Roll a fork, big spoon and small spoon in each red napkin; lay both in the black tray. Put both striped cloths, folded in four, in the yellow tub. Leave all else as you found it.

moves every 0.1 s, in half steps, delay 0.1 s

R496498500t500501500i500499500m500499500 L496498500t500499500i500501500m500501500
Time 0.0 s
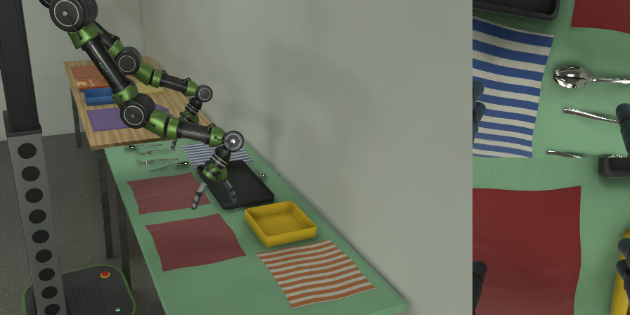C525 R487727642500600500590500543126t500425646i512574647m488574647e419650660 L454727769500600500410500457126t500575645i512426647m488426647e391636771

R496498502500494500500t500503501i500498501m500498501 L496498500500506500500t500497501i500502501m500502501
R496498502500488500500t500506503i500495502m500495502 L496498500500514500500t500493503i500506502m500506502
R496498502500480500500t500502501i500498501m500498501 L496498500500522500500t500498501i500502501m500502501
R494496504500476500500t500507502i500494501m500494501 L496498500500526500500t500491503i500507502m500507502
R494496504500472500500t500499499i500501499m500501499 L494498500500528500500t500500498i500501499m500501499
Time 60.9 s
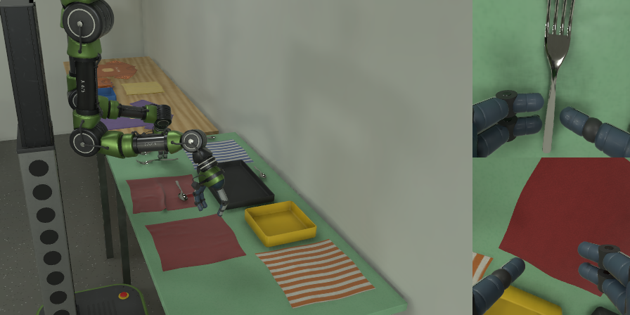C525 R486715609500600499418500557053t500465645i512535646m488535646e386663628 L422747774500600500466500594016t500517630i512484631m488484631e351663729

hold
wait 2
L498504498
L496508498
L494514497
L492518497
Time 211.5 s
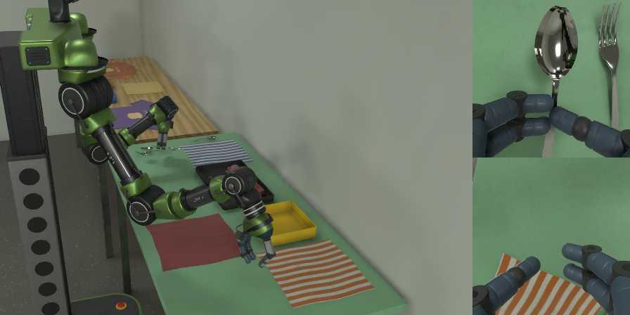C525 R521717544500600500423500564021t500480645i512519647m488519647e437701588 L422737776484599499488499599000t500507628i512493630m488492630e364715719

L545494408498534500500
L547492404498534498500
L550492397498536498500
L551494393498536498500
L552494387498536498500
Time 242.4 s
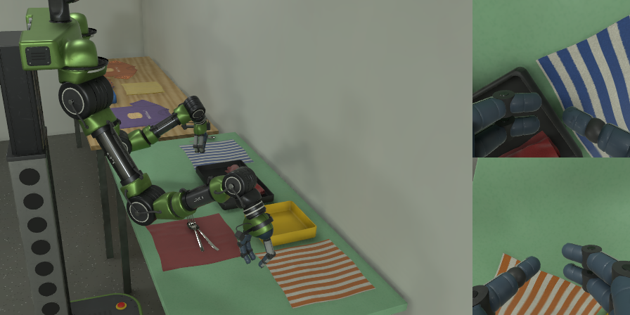C525 R521717544500600500423500564021t500480645i512519647m488519647e437701588 L469732762506600498520501598019t500519630i512483631m488483631e386710723

L489506638502466498500
L488508634502468498500
L488510628502468498500
L489510622501470496500
L490510616501472496500
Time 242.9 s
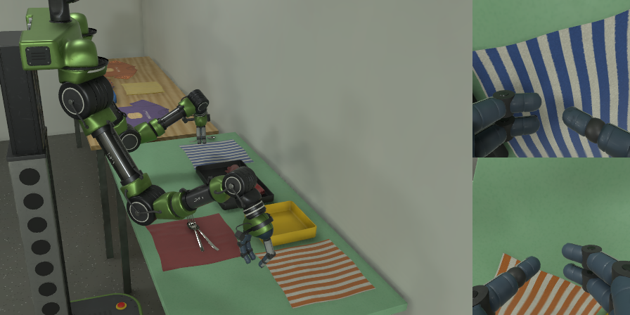C525 R521717544500600500423500564021t500480645i512519647m488519647e437701588 L468733789507600500498501600019t500519630i512483631m488483631e392706733

L489510610501474496500
L491510604502474498500
L492512598502476498500
L491512592502476498500
L490514586501478496500
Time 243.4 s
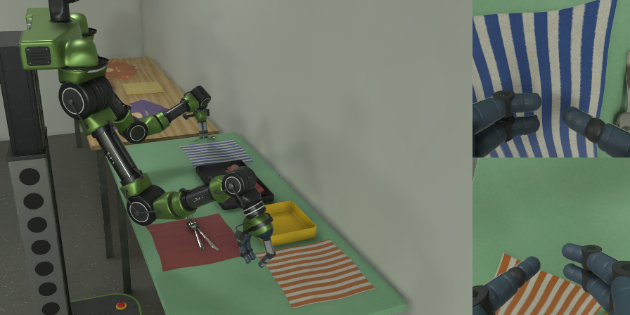C525 R520717544500600500423500564021t500480645i512519647m488519647e437701588 L467736811509600501479501598019t500519630i512483631m488483631e397701744

L492512580501480496500
L491514578503482496500
L493516571504482498500
L492522567504484498500t500499500
L494530563501484496500t500497498i500502499m500502499
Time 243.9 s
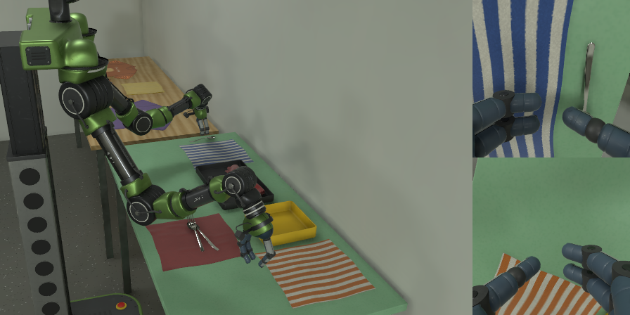C525 R520717544500600500423500564021t500480645i512519647m488519647e437701588 L466739827511599504466500594019t500519630i512483631m488483631e401696753

L493538557501486496500t500499500i500501500m500501500
L495530541501488496500
hold
hold
hold
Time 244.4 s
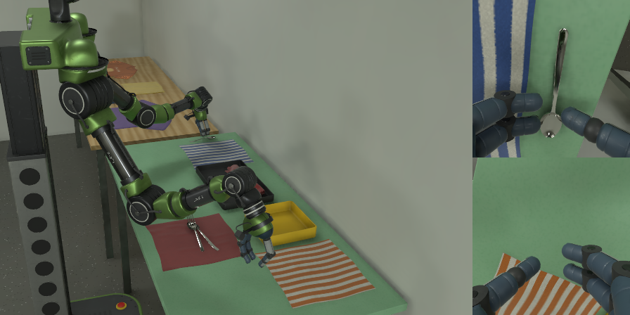C525 R520717545500600500423500564021t500480645i512519647m488519647e437701588 L466745837513599506458500591017t500518630i512484631m488484631e403691759

hold
hold
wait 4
L498502498
L498506500500502500500
L498510500t500499500i500501500m500501500
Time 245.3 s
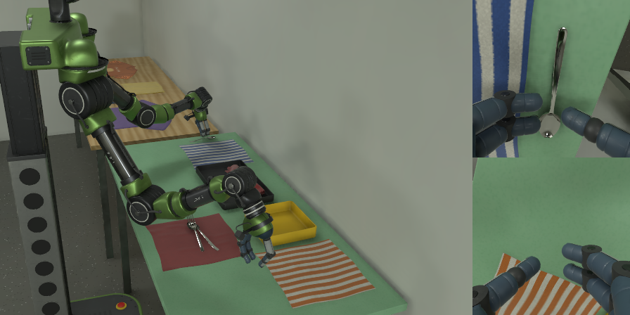C525 R520717544500600500423500564021t500480645i512519647m488519647e437701588 L466745838513599506457500590017t500518630i512484631m488484631e403691759

L500512502
L500512502500502500500
L500514502
L498514502500502500500
L498514502
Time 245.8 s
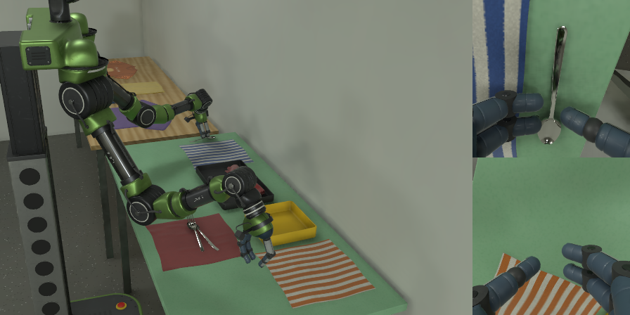C525 R520717545500600500423500564021t500480645i512519647m488519647e437701588 L466748838513599506458500591015t500517630i512485630m488485631e403690759

L498514502
L498514500
L498514500
L498512500
L498512500
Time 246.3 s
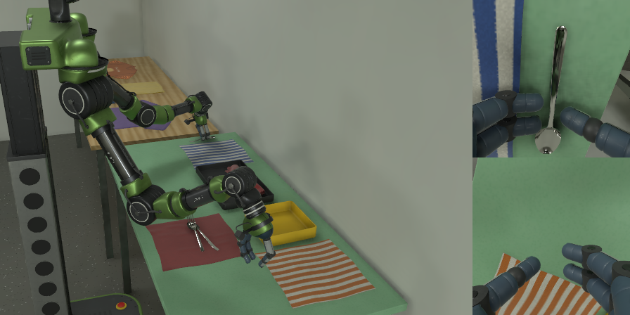C525 R520717545500600500423500564021t500480645i512519647m488519647e437701588 L466751838513599506459500591015t500517630i512485630m488485631e403690759

L498508500
hold
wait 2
Lt500495500i500505500m500505500
hold
Lt500495500i500505500m500505500
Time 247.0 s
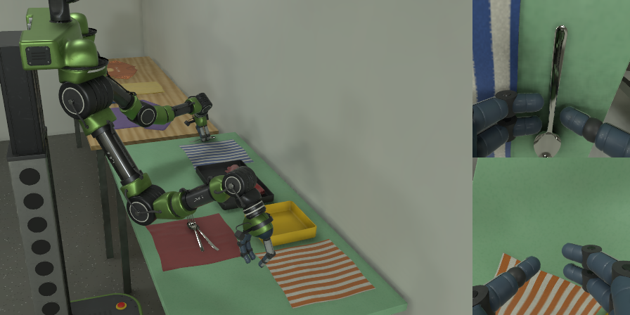C525 R520717545500600500423500564021t500480645i512519647m488519647e437701588 L466752838513599506459500591013t500516630i512486631m488486631e404690759

Lt500495500i500505500m500505500
Lt500495500i500505500m500505500
Lt500500499i500501500m500505500
Lt500498498i500501499m500501499
Lt500495497i500502498m500502498
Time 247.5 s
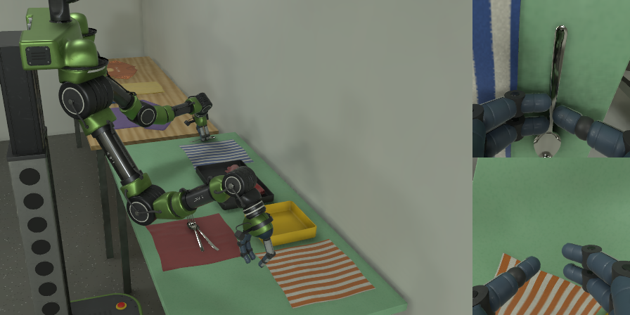C525 R520717544500600500423500564021t500480645i512519647m488519647e437701588 L466752838513599506459500591002t500510631i512491631m488492631e404690759

Lt500493496i500504497m500502497
hold
Li500504498m500504498
Lt500498499i500502499m500502499
Lt500500501
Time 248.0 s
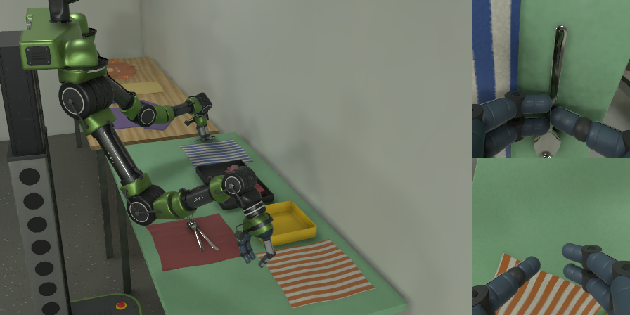C525 R520717544500600500423500564021t500480645i512519647m488519647e437701588 L466752838513599506459500591000t500507627i512492630m488492630e404690759

Lt500500501
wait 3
L498502498
L498500498
hold
hold
L498498500
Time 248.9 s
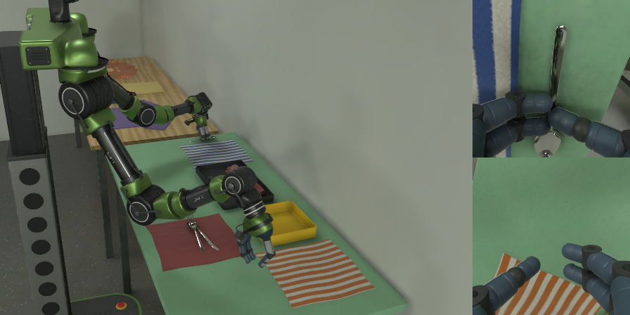C525 R520717545500600500423500564021t500480645i512519647m488519647e437701588 L466752838513599506459500591000t500506627i512492630m488493630e404690759

hold
hold
L498496500
Lt500499499i500502499
Lt500499500
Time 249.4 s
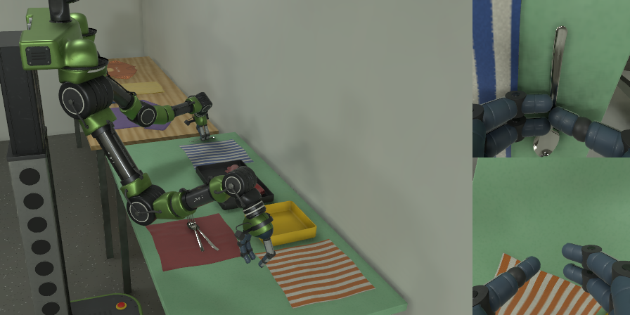C525 R520717544500600500423500564021t500480645i512519647m488519647e437701588 L466751838513599506459500591000t500507628i512492630m488493630e404690759

L498496498m500502499
L498494498t500498499i500502499
L498492498t500497498i500503499m500503499
L498492500
L498492500t500496498
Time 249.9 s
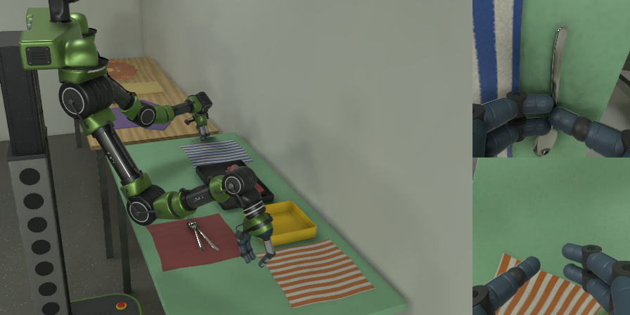C525 R520717544500600500423500564021t500480645i512519647m488519647e437701588 L466751838513599506459500591000t500507628i512493630m488493630e404690759

L498492500
L498490500
L498490500i500503499
L498488498
L498486498
